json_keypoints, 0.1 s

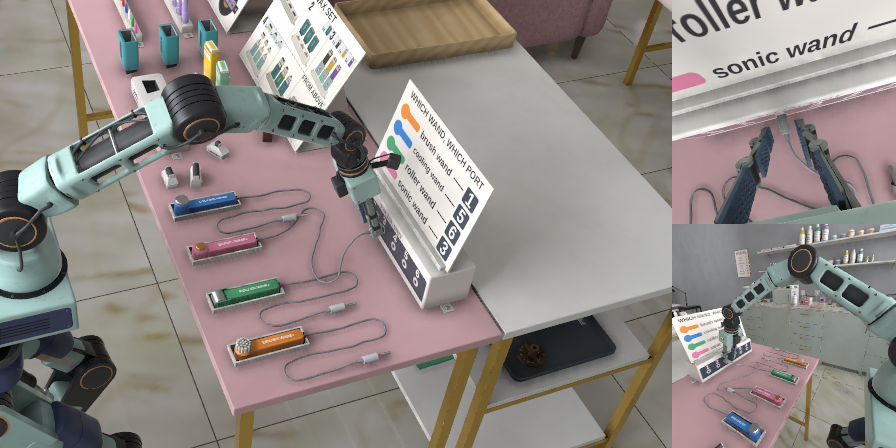R 743 -3 74, 35 -1 -94, -1 -100 1, 36. Base. Camera -46 -1257 1465, 35 63 -69, 91 -39 11
{"arm": {"points": [700.8, -1.7, 186.0, 742.9, 25.2, 73.3, 742.4, -31.1, 73.7]}, "base": [0.0, 0.0, 0.000]}

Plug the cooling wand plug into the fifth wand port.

{"arm": {"points": [670.1, 15.3, 209.4, 712.0, 42.2, 96.7, 711.5, -14.1, 97.1]}, "base": [-0.1, 0.0, 0.000]}
